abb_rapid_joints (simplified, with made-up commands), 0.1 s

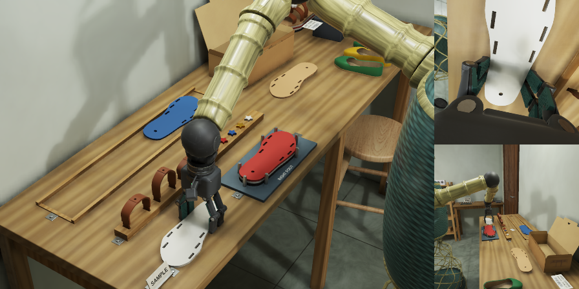R joints 111 13 61 111 -78 -61 6, 601 115 16, 1 1 -100, 99 -12 0, 73. Torso joints 558. Base. Camera 41 1175 1080, 36 -73 -58, -90 -44 0
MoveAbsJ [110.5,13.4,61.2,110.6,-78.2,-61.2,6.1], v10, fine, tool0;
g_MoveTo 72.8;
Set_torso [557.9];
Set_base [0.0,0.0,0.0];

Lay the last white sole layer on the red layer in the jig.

MoveAbsJ [110.8,13.5,61.3,110.8,-77.9,-61.4,6.0], v20, fine, tool0;
g_MoveTo 64.0;
